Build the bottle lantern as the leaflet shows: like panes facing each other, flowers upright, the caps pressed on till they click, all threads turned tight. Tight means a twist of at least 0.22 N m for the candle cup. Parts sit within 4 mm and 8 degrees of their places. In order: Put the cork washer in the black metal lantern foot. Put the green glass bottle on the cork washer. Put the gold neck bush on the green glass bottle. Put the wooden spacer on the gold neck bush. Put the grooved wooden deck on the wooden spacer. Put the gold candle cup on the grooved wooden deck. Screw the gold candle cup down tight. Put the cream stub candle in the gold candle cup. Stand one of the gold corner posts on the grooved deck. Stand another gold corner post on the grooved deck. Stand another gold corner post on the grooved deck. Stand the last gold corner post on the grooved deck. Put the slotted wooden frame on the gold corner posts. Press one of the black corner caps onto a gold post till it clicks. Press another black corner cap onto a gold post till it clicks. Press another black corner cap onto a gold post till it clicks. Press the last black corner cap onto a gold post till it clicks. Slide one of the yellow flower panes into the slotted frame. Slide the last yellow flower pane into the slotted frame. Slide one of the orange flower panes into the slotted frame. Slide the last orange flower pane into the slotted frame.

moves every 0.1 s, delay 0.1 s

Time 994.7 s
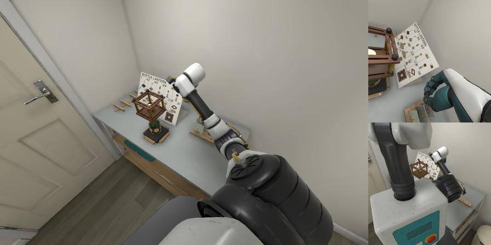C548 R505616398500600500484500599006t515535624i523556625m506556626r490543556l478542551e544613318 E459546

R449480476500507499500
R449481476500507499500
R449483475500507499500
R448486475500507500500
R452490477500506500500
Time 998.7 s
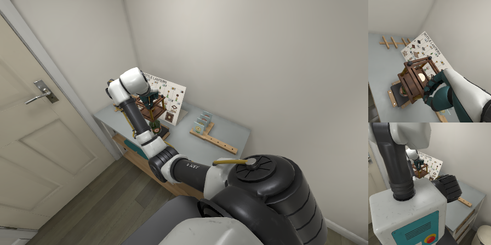C548 R458611375500600500505500600006t516535624i524557626m506556626r490543556l478542551e487613298 E459546

Rt500496500i500504500m500504500
Rt500495500i500507500m500508500r500499502l500499501
Ri500506500m500507500r500497503l500500503
Rt500499500i500503500m500504500r500498506l500499503
Rl501498506
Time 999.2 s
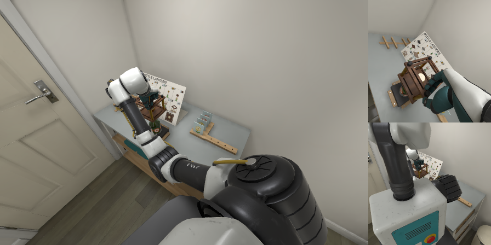C548 R458611375500600500505500600019t515529625i524563626m506563626r490541558l478541552e487613298 E459546

R500496499m500499500r500500503
R501491499r500500502l500500503
R501489499r500500502l500500502
Rr500500502
Rr500500502
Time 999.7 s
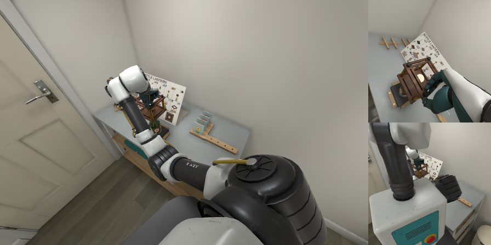C548 R458609375500600500505500600019t515529624i524564626m506564626r490540563l478540558e487612299 E459546

Rr500500502
hold
Rt500505500i500494500m500494500
hold
Rt500505500i500493500m500494500
Rt499505500i500493500m500494500
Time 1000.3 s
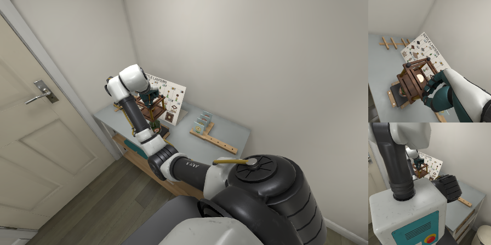C548 R458608375500600500505500600012t516533625i524560626m506559626r490540566l478539559e487612299 E459546

Rt499505500i500493500m500494500
Rt500505500i500494499m500494499
Rt500503499i499497499m500498499
R500501499t501510496i498496498m499495497r500500498l501500499
R500504499t502516493i498494497m499492495r500500497l501500497
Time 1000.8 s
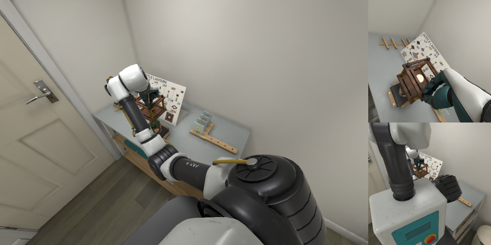C548 R458608375500600500505500600001t515537625i524552626m507554626r490540566l478539559e487612299 E459546

R500506499t502517493i498492497m499491495
R499508498r500500497l501500497
R499510498t501508498i498494498m500495498r500500497
R499513498t500504499i499495498m501498499l500500498
R499515499r500501498l500501499
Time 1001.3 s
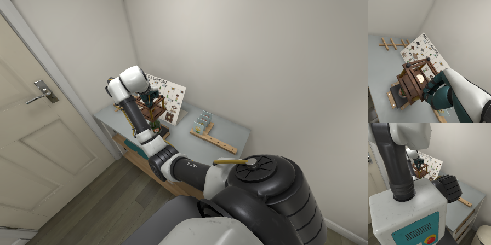C547 R458609376500600501505499600000t516540623i524553626m505550624r490540561l479539555e487612299 E459546

R499516499
R499516499
hold
hold
R499507499t499504499i498497499m500502501r500500501l500500501
R499500499t499498500i499503500m500508502r500500502l500500502
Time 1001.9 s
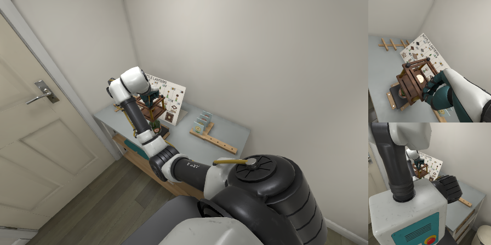C547 R458609377499600502505498600000t516539624i525553626m506550623r490541560l479540554e487613300 E459546

R499499500t499490501i499511500m500515502r500498503
R500498499t499487501i500514500m500516501r500498503l500500502
R500493498t499489501i499512500m500512501r500499503
R500485497i499505500m500505500l500500502
R500481497t500498500
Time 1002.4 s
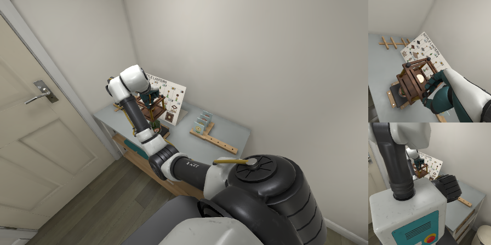C548 R459609376500600500505500600024t515528625i524567626m506566625r490539564l479540557e487612299 E459546

R500482498r500501501
R500487498t500501500l500499501
R500491499
hold
hold
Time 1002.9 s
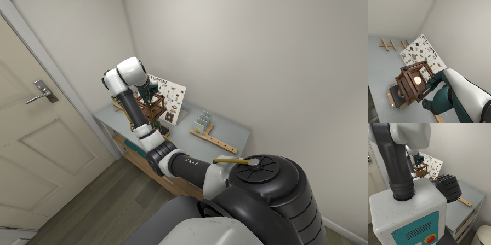C548 R458602376500600500505500600026t515526625i523567626m506568625r490540566l478539559e485608301 E459546

hold
R513499501501502501500t500504500i500496500m500495500
R528501504502505502500t501514496i499493498m500494498r500500499
R544507508503508503500t500503500i500497500m500496500r500500501
R550514509503510504500t501514496i499493498m500494498r500500499
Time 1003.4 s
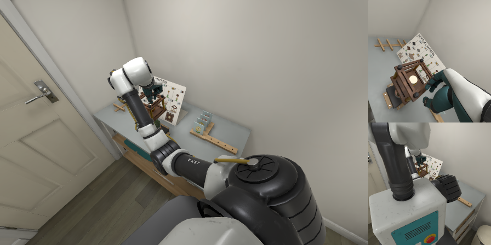C548 R465603377499600502509499600013t515535623i523562625m506563624r490540565l478539559e489610303 E459546

R552521509503510503500t500495501i501502501m500502501r500500501
R550525508503510503500t500495501i501502501m500502501
R547529508503509503500i501503501
R545532508504509503500
R544534507503509503500
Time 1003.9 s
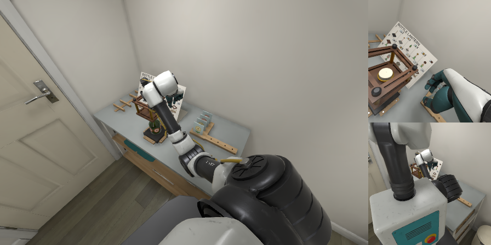C548 R488615383493600507525495597017t515531624i524563626m506564625r490540566l478539559e513621306 E459546

R543535507503509503500
R542536507503508503500
R541538507503508502500
R540539507503508502500
R539539507503508503500
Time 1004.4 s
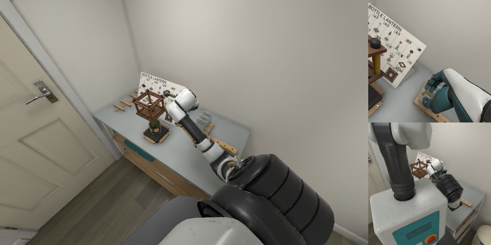C548 R507631387490599512537492592017t515531624i524563625m506564625r490540566l478539559e544626302 E459546

R538540506503508503500
R537540506503508502500
R532536505502507502500
R526528505502505502500
R516517503501503501500
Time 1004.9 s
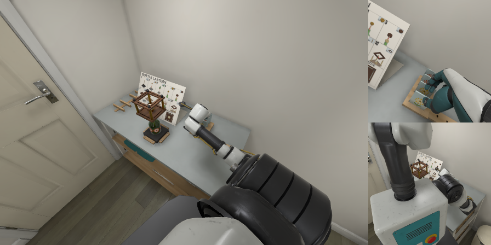C548 R525652391488598518550490586017t515531624i524563625m506564625r490540566l478539559e565623297 E459546

R508508501
hold
hold
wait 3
R499499500
hold
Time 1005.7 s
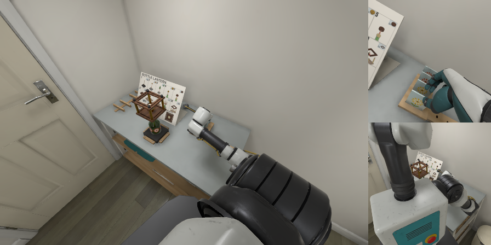C548 R529656392488597519552490585017t515531624i524563625m506564625r490540566l478539559e569622295 E459546

R499498500
hold
hold
R498506501501501500500
R497514503
R496520503
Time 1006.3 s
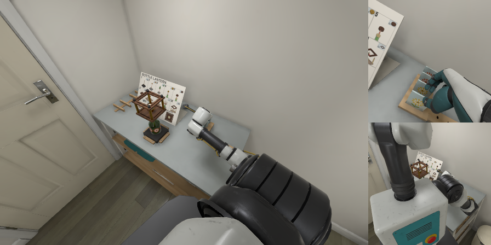C548 R528657392488597520552490585017t515531624i524563625m506564625r490540566l478539559e568622295 E459546

R497518503
R498513501
R499507500
hold
hold
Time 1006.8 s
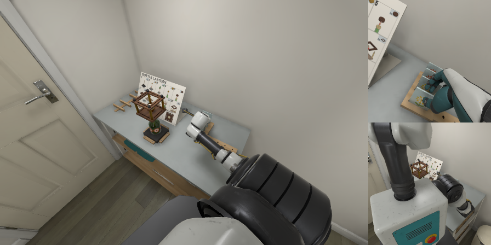C548 R528664394488597520552489585017t515531624i524563625m506564625r490540566l478539559e563626293 E459546

hold
Rt500505500i500495500m500495500
hold
Rt500505500i500495500m500495500
Rt500504500i500494500m500495500
Rt500504500i500495500m500495500
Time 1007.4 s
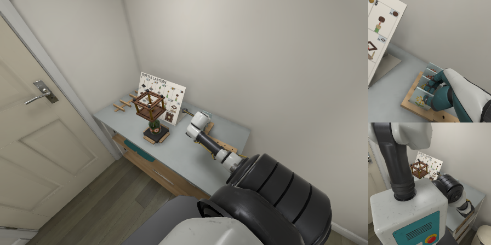C548 R528664394488597520552489584007t515536624i524558626m506558625r490540566l478539559e563626293 E459546

Rt500504500i500494500m500495500
R500497499t500501500i500498500m500495500
R500487499t502519492i497490495m500492495r500501498
R498475499500499500500t505537479i495481490m499484489r500500497l501500497
R491460499500494500500t508548465i493475485m498478483
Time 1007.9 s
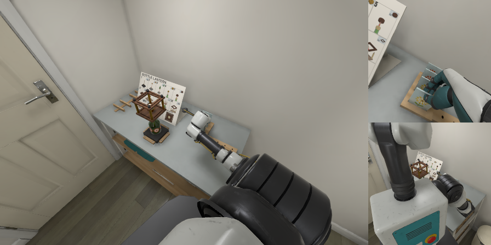C548 R528662393488597520553489584000t515539624i523553625m506553625r490540565l478539559e563625294 E459546

R483453497500489499500t508546467i494474485r500500497
R475447496501484498500t508545468i494473485r500500497l501500498
R471447496501481498500m498477485l500500498
R470447496500480498500r500500497l500500498
R470448496500479498500
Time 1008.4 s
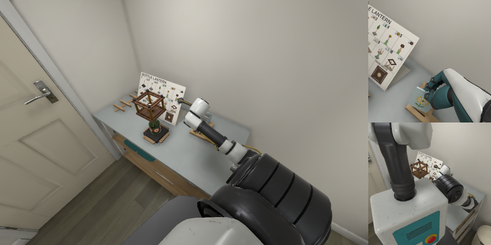C548 R518640392486597518532488594000t516541623i524553625m506553625r491540561l479539555e567620300 E459546

R470449496500479499500r499500497l500501498
R470449496500479499500
R470449496500479499500
R471449496501479498500r500501499l500501498
R470450496501479498500
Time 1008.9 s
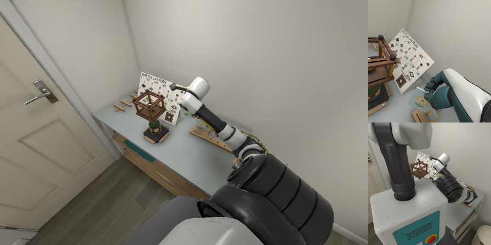C548 R504616390483598512498487599000t516541623i524553625m506553625r490540558l478540552e565613310 E459546

R471451496500480498500
R470451496500480499500r500501499l500501500
R471452496500479499500
R470454495501479499500
R470456495501479499500t507543469m497476483r500502499
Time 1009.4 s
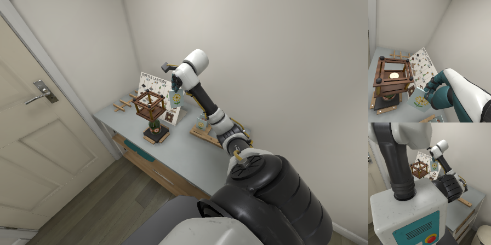C548 R491594388483598507464487592000t516542623i524554626m507553625r490541556l478542551e550607322 E459546

R470460495501480499500
R470464495501479498500
R469470495501479498500
R469477495501479498500
R469487495500480499500
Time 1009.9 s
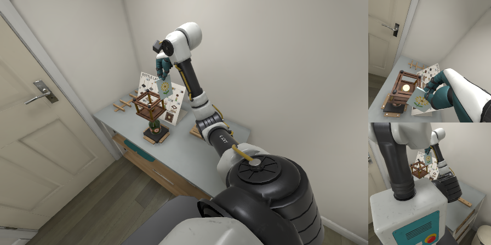C548 R476577386484599502434488574000t516542623i524554626m507553625r490543556l478542551e528599330 E459546

R470498495500480499500
R474511495500482499500
R479518495501485499500
R487515497501491499500
R493507498
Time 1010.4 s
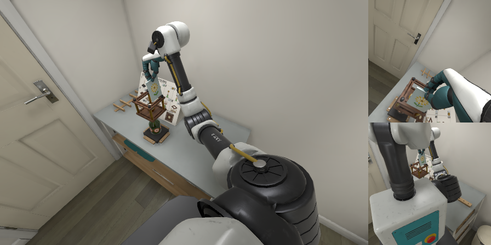C548 R464580385486599498415489552000t516542623i524554626m507553625r490543556l478542551e517595330 E459546

R498501498
hold
hold
Rt507543470i492472483
hold
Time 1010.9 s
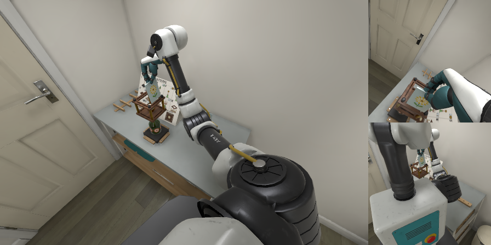C548 R463582384486599498414489550000t516542623i524554626m507553625r490543556l478542551e516596329 E459546

hold
hold
R501497498
hold
hold
hold
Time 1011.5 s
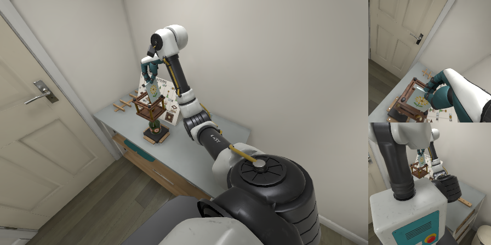C548 R463582384486599498414489551000t516542623i524553626m507553625r490543556l478542551e516596329 E459546

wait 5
R500501497502500501500
R500503497504500503500
R501505497505500503500
R501504497504501503500
R500503497
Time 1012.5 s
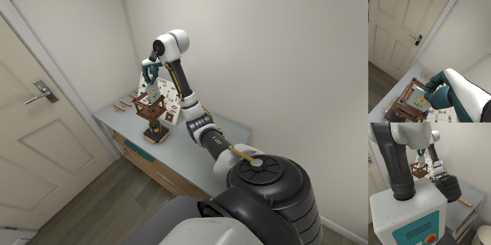C548 R463584384483599503415484550000t516542623i524553626m507553625r490543556l478542551e519599328 E459546

R499502498501500501500
R499502499t507543471
R500503499
R500503498
R500503498
